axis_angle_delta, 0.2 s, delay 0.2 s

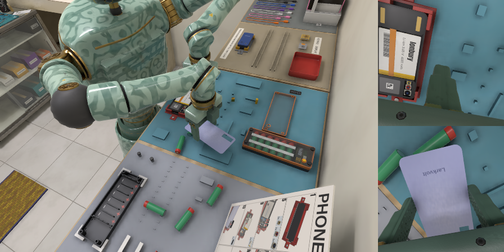R 528 -46 62, 0 1 -100, 3 100 1, 72. L 404 87 66, 1 -1 -100, 96 28 0, 0. Base. Camera 814 -371 610, -47 43 -77, 74 66 -9

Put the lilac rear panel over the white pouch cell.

right position: -8.7 5.4 0.1; rotation: -0.01 0.02 -1.00 32.9; gripper: 6.9
left position: 4.9 9.2 0.4; rotation: 0.86 -0.26 0.43 1.0
base: 0.0 0.0 0.0
